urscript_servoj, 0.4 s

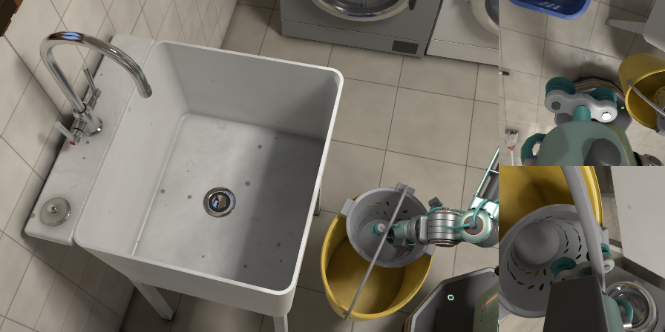R joints 165 29 65 137 68 -18 -72, 419 -172 612, 63 -8 -77, 77 -8 64, 40. L joints 156 6 5 59 -49 -100 50, 544 226 763, 0 0 -100, 0 -100 0, 40. Torso joints 68. Camera 507 353 1989, 19 -41 -89, -96 -26 -8
servoj([2.8718, 0.5027, 1.1415, 2.3827, 1.1885, -0.3083, -1.2505]) # right
rq_move(0) # right
servoj([2.7204, 0.1109, 0.0813, 1.0363, -0.8468, -1.7508, 0.8680]) # left
rq_move(0) # left
set_torso([0.068])

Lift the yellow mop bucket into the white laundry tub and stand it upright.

servoj([2.8759, 0.5032, 1.1441, 2.3794, 1.1900, -0.3163, -1.2538]) # right
servoj([2.7220, 0.1109, 0.0796, 1.0386, -0.8486, -1.7491, 0.8685]) # left
